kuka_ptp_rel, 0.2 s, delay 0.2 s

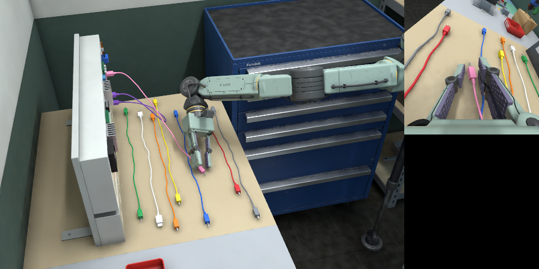R joints -22 96 118 53 118 109 -149, 867 197 27, -12 87 -47, 87 32 38, 25. Torso joints 597. Base. Camera 814 1185 914, 4 -78 -62, -100 -3 -3

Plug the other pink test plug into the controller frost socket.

PTP_REL {A1 1.96, A2 -1.03, A3 0.48, A4 -4.15, A5 -0.10, A6 0.02, A7 3.05}
